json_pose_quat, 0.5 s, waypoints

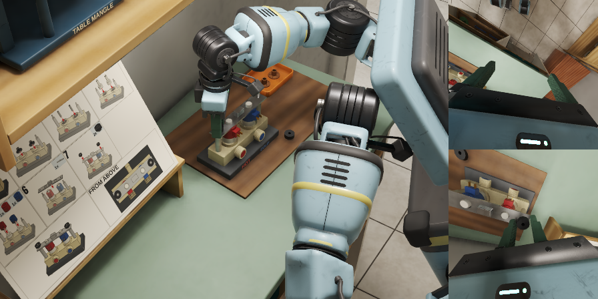R 609 -146 136, -1 0 -100, -14 99 0, 30. L 331 155 301, 0 0 -100, 0 100 0, 110. Base. Camera 320 846 1110, 19 -68 -71, -97 -26 -1
{"right": {"position": [0.609, -0.146, 0.136], "rotation": [0.004, 0.070, -0.998, 0.001], "gripper": 0.030}, "left": {"position": [0.331, 0.155, 0.301], "rotation": [0.000, 0.000, -1.000, 0.000], "gripper": 0.110}, "base": [0.000, 0.000, 0.000]}

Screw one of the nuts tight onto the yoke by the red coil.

{"right": {"position": [0.608, -0.147, 0.136], "rotation": [0.004, -0.016, -1.000, 0.001], "gripper": 0.019}, "left": {"rotation": [0.000, 0.000, -1.000, -0.001]}}
